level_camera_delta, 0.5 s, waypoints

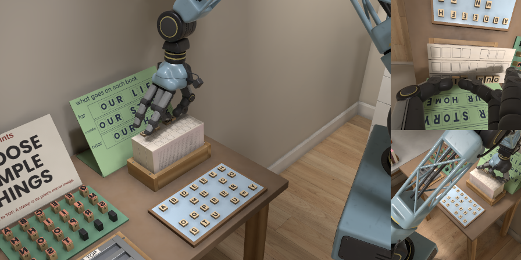R -83 687 1094, -9 99 -10, -70 -14 -70, 10, tips 0 -18 157, 30 114 166, 0 15 160, -30 105 171. Camera 1608, -1 56 83, 100 2 0

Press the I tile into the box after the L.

R500507501500500500503t500499500i500500500m500501500r500501499
